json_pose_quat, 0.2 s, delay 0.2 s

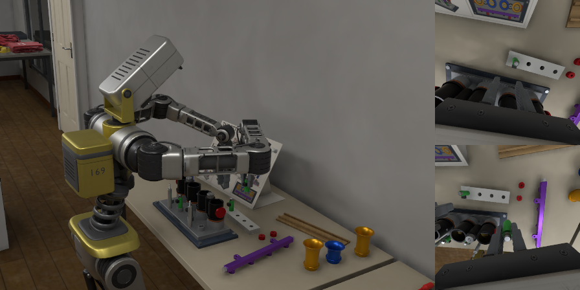R 480 -100 217, 0 0 -100, 27 -96 0, 17. L 504 85 141, 0 2 -100, -2 -100 -2, 33. Base. Camera -533 -1413 931, 53 79 -33, 83 -55 2
{"right": {"position": [0.480, -0.100, 0.217], "rotation": [0.000, 0.991, 0.136, 0.000], "gripper": 0.017}, "left": {"position": [0.504, 0.085, 0.141], "rotation": [0.008, -1.000, 0.010, -0.001], "gripper": 0.033}, "base": [0.000, 0.000, 0.000]}

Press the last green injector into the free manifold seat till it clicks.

{"right": {"gripper": 0.000}, "left": {"position": [0.536, 0.068, 0.108], "rotation": [0.000, -1.000, 0.031, 0.002]}}
